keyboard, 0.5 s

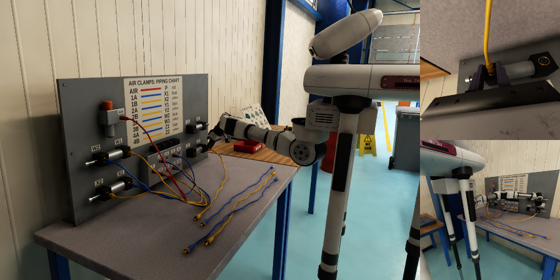R -7 482 1708, -46 85 26, -49 0 -87, 25. Base. Camera 1443, 0 24 97, 100 -1 0

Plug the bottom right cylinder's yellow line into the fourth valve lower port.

> d9 r11 s14 k1 q1
